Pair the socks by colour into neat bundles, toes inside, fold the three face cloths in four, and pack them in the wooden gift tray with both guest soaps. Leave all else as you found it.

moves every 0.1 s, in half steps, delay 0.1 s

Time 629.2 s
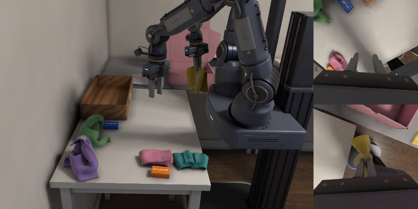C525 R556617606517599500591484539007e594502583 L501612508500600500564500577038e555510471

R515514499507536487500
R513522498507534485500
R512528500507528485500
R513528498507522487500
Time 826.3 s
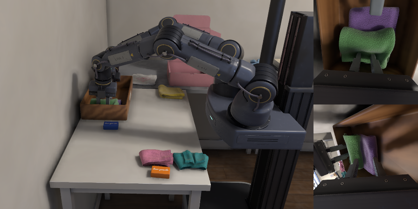C525 R446639565500565424500576565039e517569623 L444644538494598516600506500025e511557492

L502498498
hold
hold
hold
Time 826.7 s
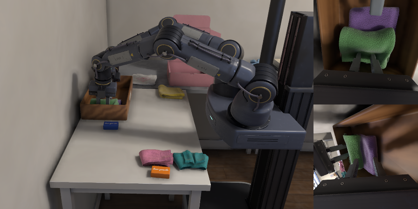C525 R446639565500565424500576565039e517569623 L444643538494599516600506500025e511557492

L502500498
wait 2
R501496494
R502494488498500500503
R501492484496500501500
R500494482496500501504
R500494480496500499500
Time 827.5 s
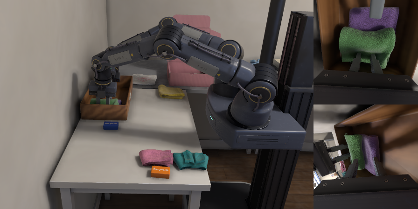C525 R446639563500564423500577564042e517569623 L444643538494599516600506500025e511557492

R500494478496500499500
R502496480496500501500
R502498480494500501500
R502500480
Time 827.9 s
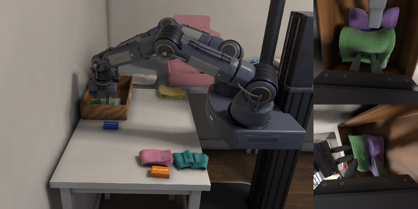C525 R446638559500561421500579561043e516569622 L444643538494599516600506500025e511557492

R502502480496500499503
R502504482496500501500
R502504482496500501500
R502504482
